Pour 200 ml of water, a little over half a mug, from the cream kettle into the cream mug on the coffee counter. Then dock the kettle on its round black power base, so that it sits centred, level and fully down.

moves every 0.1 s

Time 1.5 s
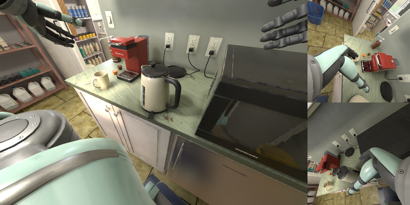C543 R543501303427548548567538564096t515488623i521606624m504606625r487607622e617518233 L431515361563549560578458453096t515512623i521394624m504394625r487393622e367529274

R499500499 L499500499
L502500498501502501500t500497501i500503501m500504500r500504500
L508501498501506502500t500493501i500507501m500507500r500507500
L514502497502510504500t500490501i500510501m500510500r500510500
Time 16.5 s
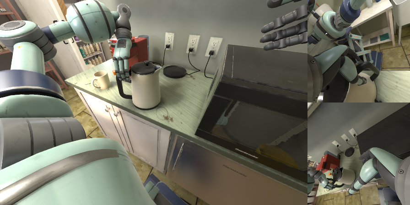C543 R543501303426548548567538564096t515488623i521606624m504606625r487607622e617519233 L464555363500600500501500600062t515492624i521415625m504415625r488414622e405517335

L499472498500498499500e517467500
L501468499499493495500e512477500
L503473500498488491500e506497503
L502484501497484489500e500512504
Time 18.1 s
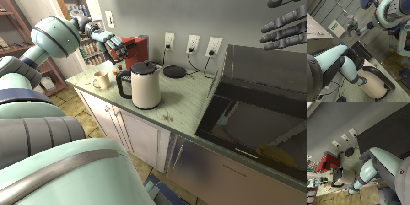C543 R543501303426548548567538564096t515488623i521606624m504606625r487607622e617519233 L457543371546587484428547551062t515492624i521415625m504415625r488414622e388537324

L487505501485485496500
L488506501484485496500
L489507500483485496500
L489507499483486496500
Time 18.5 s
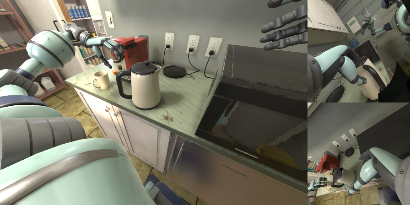C543 R543501303426548548567538564096t515488623i521606624m504606625r487607622e617519233 L453546372555579474423560521062t515492624i521415625m504415625r488414622e384545318

L489507498483487496500
L491507498483487496500e497512493
L492508498483487495500e498516493
L493508498483487495500e497513491
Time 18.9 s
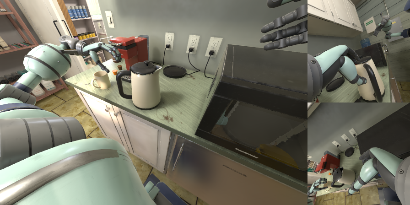C543 R543501303426548548567538564096t515488623i521606624m504606625r487607622e617519233 L450548371564570468425566494062t515492624i521415625m504415625r488414622e381554311

R498499499 L493508497482488495500
R490498504499499499500 L494507496482488495500
R481498511499498499500 L494507496482488494500
R471497518498496499500 L494508496482488494500
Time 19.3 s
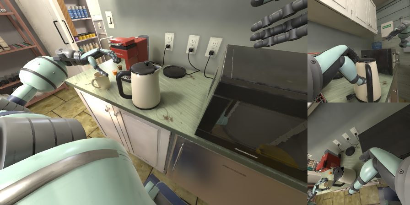C543 R538501307426549546566538565096t515488623i521606624m504606625r487607622e615517236 L448552370576554464435565459062t515492624i521415625m504415625r488414622e377560303

R465496521497495498500 L495509496482488494500e500518487
R462495523497495498500 L496508495482489494500e504526488
R461495523498496498500 L497508495482489494500e507529488
R461496524498496499500 L497509494482489494500e506526486
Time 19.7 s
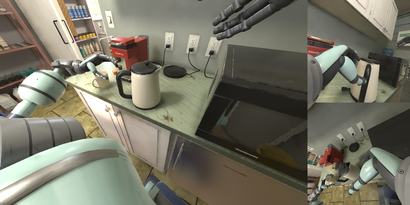C543 R522499316424553538562539568096t515488623i521606624m504606625r487607622e604511249 L447555369586538465449555433062t515492624i521415625m504415625r488414622e378572293

R461495523499496499500 L497508494482489493500e502516483
R461495524499496498500 L497510493482488493500e499509480
R461495523499496498500 L497509493482488493500
R460496523499496498500e470491518 L497510493482489493500
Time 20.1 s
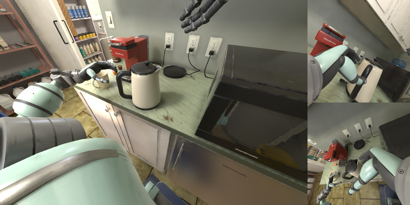C543 R506498327424556532559540571096t515488623i521606624m504606625r487607622e590505259 L447558367594520473467538413062t515492624i521415625m504415625r488414622e377578281

R461497524499497499500e472482509 L497510493482489493500
R461496524500497499500e471473503 L497510493482488493500
R463496523500497498500e469472500 L496509492483488492500
R465496521e467477501 L496509492484489492500
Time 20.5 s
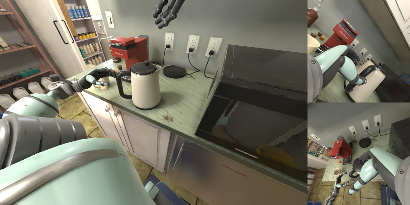C543 R491497336424559528557539573096t515488623i521606624m504606625r487607622e575493261 L446561365599506485484519403062t515492624i521415625m504415625r488414622e376578268

R469496519500498499500e469483501 L496509493485490493500
R475497515e474488501 L497507494488492494500
R482497510501499500500e481493502 L498505495491493496500
R490498505e490499503 L499503497495496498500
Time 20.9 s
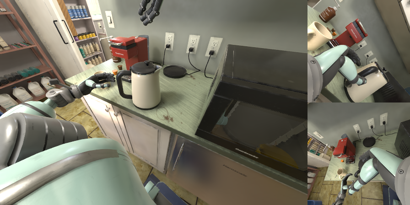C543 R480496343424559526555538574096t515488623i521606624m504606625r487607622e563485260 L445564363600495499499500400062t515492624i521415625m504415625r488414622e375575259

hold
hold
hold
hold
hold
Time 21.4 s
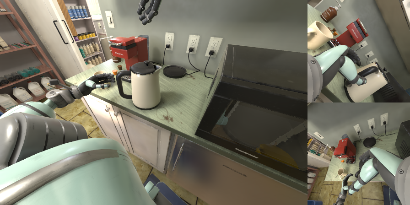C543 R480496344424559526555538574096t515488623i521606624m504606625r487607622e561484260 L445565363600495499499500400062t515492624i521415625m504415625r488414622e375575259

R498498497
hold
hold
R499500498
hold
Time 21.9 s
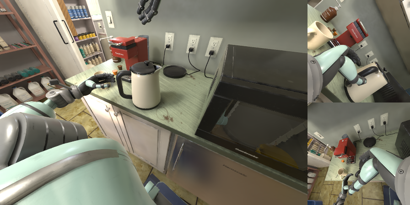C543 R480496343424559526555538574096t515488623i521606624m504606625r487607622e561484260 L445565364600495498498500400062t515492624i521415625m504415625r488414622e375575259

Lt503498500i500497500m500499500
Lt526485500i501485498m500490501r499497500
Lt549461489i502466490m500469499r499484500
Lt550439471i504456480m501450489r497466494
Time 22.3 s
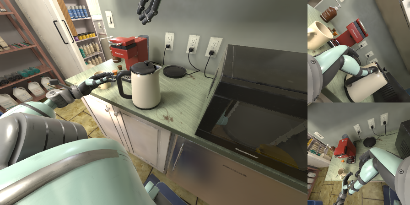C543 R480496343424559526555538574096t515488623i521606624m504606625r487607622e561484260 L445565364600495498498500400062t555467620i523389620m503392626r487403622e375575259

Lt523429457i504464479m501448478r496453481
Lt490440460m501465479r496462478
Lt486467476i501491492m500486488r498479484
Lm500499498r500497497
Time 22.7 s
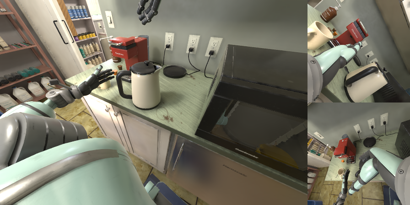C543 R480496343424559526555538574096t515488623i521606624m504606625r487607622e562484260 L445565364600495498498500400030t561399575i526361601m504349605r483358600e375575259

Lt497498499i499512507m500510507r500505505
Lt501502502i498537513m500531515r501521512
Lt503505504i497548507m500550510r503541511
Lt505505503i498539497m500548500r503550501
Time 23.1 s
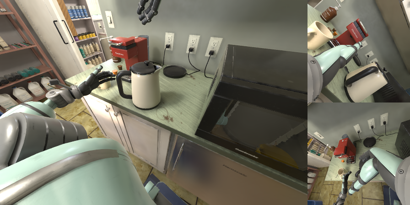C543 R480496343424559526555538574096t515488623i521606624m504606625r487607622e562484260 L445565364600495498498500400000t562402577i523404612m504393619r485393614e375575259

Li499523492m500533492r502538493
Lr501517494
Lt501501501r500506496
hold
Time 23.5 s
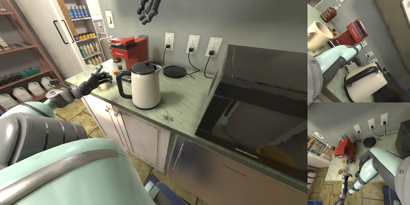C543 R480496343424559526555538574096t515488623i521606624m504606625r487607622e562484260 L445565364600495498498500400000t565404579i523420605m504416611r486421606e375575259

L503499499
L511499498500501499500
L521498496
L528498494500501500500
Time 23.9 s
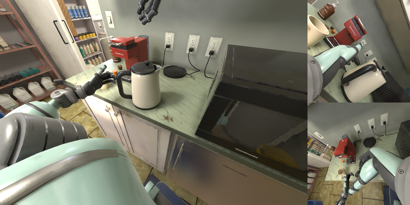C543 R480496343424559526555538574096t515488623i521606624m504606625r487607622e562484260 L452564363600494497497500400000t565404579i523420605m504416611r486421605e375575260

L531498492
L531498490
L528497490
L523498491
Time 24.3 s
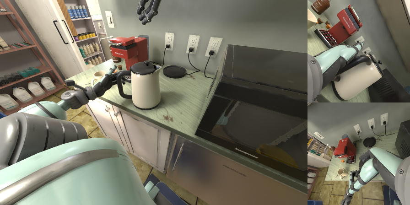C543 R480496343424559526555538574096t515488623i521606624m504606625r487607622e561484260 L464563359600495497497500400000t565404579i523420605m504416611r486421605e374574263

L516499494
L507499497
hold
hold
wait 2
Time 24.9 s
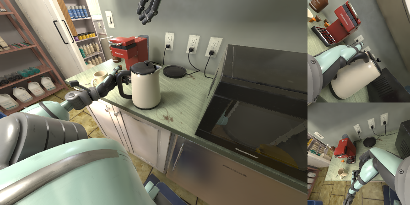C543 R480496343424559526555538574096t515488623i521606624m504606625r487607622e562484260 L467563358600495497497500400000t565404579i523420605m504416611r486421605e374573264

hold
hold
L498500499
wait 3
L500499499i500509496m500510495r501509496
L501499499i500513493m500514492r501514493
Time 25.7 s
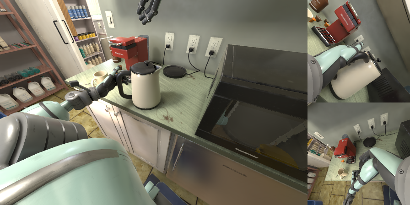C543 R480496343424559526555538574096t515488623i521606624m504606625r487607622e562484260 L468563358600495497497500400000t565404579i523425602m504422608r487427603e374573264

L501499500i500512492m501514492r501513492
L501499500i499511491m501512491r501511491
Li499509491m500510490r501510490
L500499499i500508490m500509489r500509490
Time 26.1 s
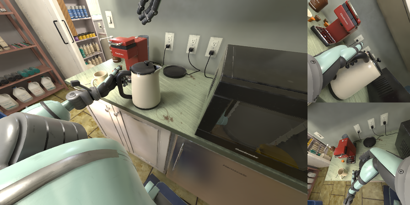C543 R480496343424559526555538574096t515488623i521606624m504606625r487607622e561484260 L468563359600495497497500400000t565404579i522438592m505437597r488441592e374573265

L501499500i501500500m500507489r500507489
Li500498502m500507489r500506489
L499499499m500507488r500506489
L500499500i500501499m500505493r500500499
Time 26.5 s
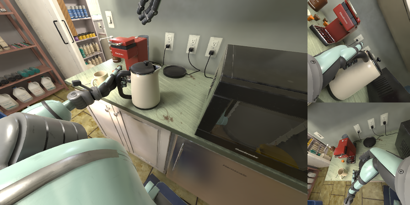C543 R480496343424559526555538574096t515488623i521606624m504606625r487607622e561484260 L469563359600494497497500400000t565404579i522438592m505447582r488450578e374573266

Lm500500499r500500499
L499499500i500503497m500501498r500500498
L501499499i500503496m500501497r500501498
Li500503496r500501497
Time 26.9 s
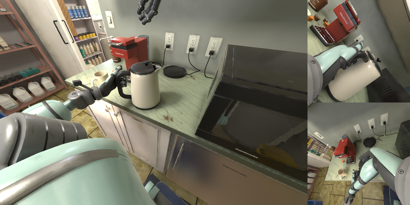C543 R480496343424559526555538574096t515488623i521606624m504606625r487607622e562484260 L470563359600494498497500400000t565404579i523442588m505448580r488450578e374573266

L501499499i500503496m500501497
Li500503496m500501496r500501497
Li500503496r500501497
Li500502495m500501496r500501497
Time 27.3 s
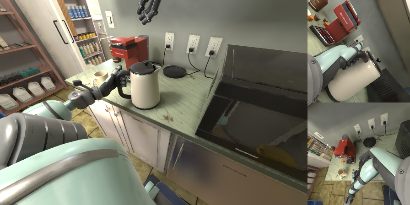C543 R480496343424559526555538574096t515488623i521606624m504606625r487607622e562484260 L470563360600493498498500400000t566404578i522446583m505448579r488451575e374574267

Li500502496m500501495r500501496
Li500502496
Li500502496m500501495r500501496
Li500502496
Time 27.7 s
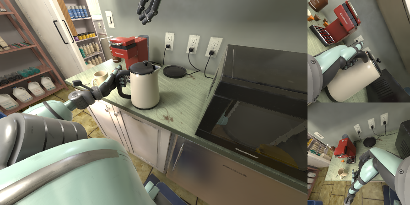C543 R480496343424559526555538574096t515488623i521606624m504606625r487607622e562484260 L470563360600493498498500400000t566403577i522447580m505449576r488452572e374574266

Li500502496m500501495r500501496
Li500502496
L502501498t498501503i500502496m500501495r500501496
Li500502496
Li500502496r500501496
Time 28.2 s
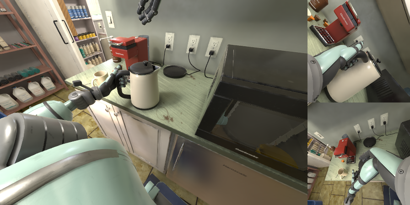C543 R480496343424559526555538574096t515488623i521606624m504606625r487607622e562484260 L470563360600492498498500400000t567404577i522449578m505450575r488454570e375575266

Li500502496m500501495
L502500498i500502496
L502494498i500501496r500500496
L502486498i500501496
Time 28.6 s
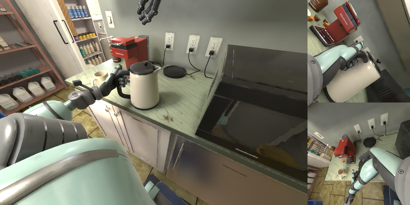C543 R480496343424559526555538574096t515488623i521606624m504606625r487607622e562484260 L469563360600492498498500400000t567404577i522450577m505451574r488454569e374574267

L501478498m500501495
L498472498i500501495r500500496e491473522
L497468497i500501495e492474522
L498467497m500501495r500500496
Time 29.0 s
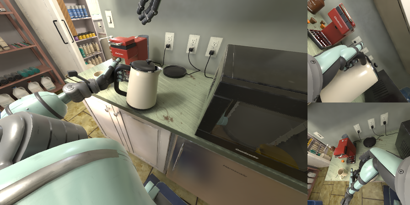C543 R480496343424559526555538574096t515488623i521606624m504606625r487607622e561484259 L470555359600495497497500400000t565405580i522451577m505452574r488455567e371566268

L499468498t496498499i500501495
L500471499t495498499i500501495m500500495r499500496
L500483499t495498499i500501495m500500495
Lt494498499
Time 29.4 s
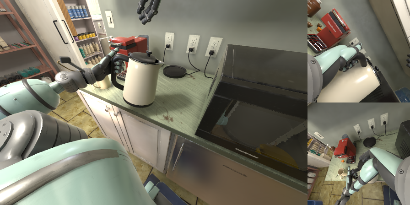C543 R480496343424559526555538574096t515488623i521606624m504606625r487607622e561484259 L470544359600497497497499400000t560402579i522454576m505454572r488458564e368557271

L498496498t495498499i500500494m500500494r500499496
Lt496498499r500499496
L496496498i501500494r500499496
L488493504501498497500i501500494m501499494r500499496
